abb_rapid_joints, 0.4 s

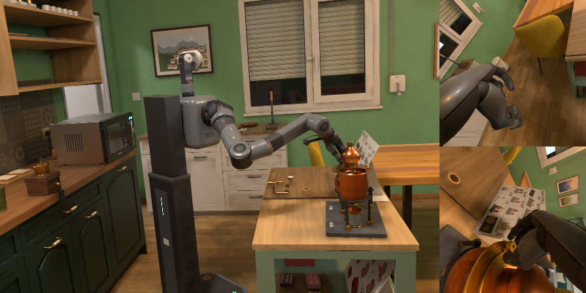R joints -30 48 46 112 72 -67 -57, 375 -646 1006, 23 -41 -88, 88 48 0, 27, tips 17 25 123, 25 68 124, 6 69 124, -13 40 65. L joints 10 37 10 126 39 -97 13, 521 351 1056, 0 0 -100, -100 9 0, 17, tips 17 -23 108, 26 -69 109, 6 -44 75, -13 -40 67. Torso joints 699. Base. Camera -1166 -1653 1464, 63 75 -20, 75 -65 -8
T_ROB_R: MoveAbsJ [-29.6,48.4,45.9,111.6,71.9,-66.8,-56.6], vmax, fine, tool0;
T_ROB_R: g_MoveTo 27.1;
T_ROB_R: Set_thumb [17.1,25.0,123.5];
T_ROB_R: Set_index [25.5,68.4,124.4];
T_ROB_R: Set_middle [5.6,68.8,124.3];
T_ROB_R: Set_ring [-13.1,40.1,65.1];
T_ROB_L: MoveAbsJ [10.3,37.5,9.8,126.0,39.4,-97.0,13.2], vmax, fine, tool0;
T_ROB_L: g_MoveTo 16.8;
T_ROB_L: Set_thumb [17.3,-23.3,108.1];
T_ROB_L: Set_index [26.0,-69.2,108.7];
T_ROB_L: Set_middle [5.6,-44.0,74.7];
T_ROB_L: Set_ring [-13.1,-40.4,66.5];
Set_torso [699.3];
Set_base [0.0,0.0,0.0];

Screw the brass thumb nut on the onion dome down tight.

T_ROB_R: MoveAbsJ [-29.7,47.4,43.4,115.0,61.9,-65.2,-44.0], vmax, fine, tool0;
T_ROB_R: g_MoveTo 13.0;
T_ROB_R: Set_thumb [17.6,38.4,120.5];
T_ROB_R: Set_index [24.8,61.3,123.5];
T_ROB_R: Set_middle [5.6,61.7,122.9];
T_ROB_R: Set_ring [-13.2,40.2,66.0];
T_ROB_L: Set_thumb [17.4,-22.6,108.1];
T_ROB_L: Set_index [26.0,-68.7,108.6];
T_ROB_L: Set_middle [5.6,-44.0,74.8];
T_ROB_L: Set_ring [-13.3,-40.2,66.0];
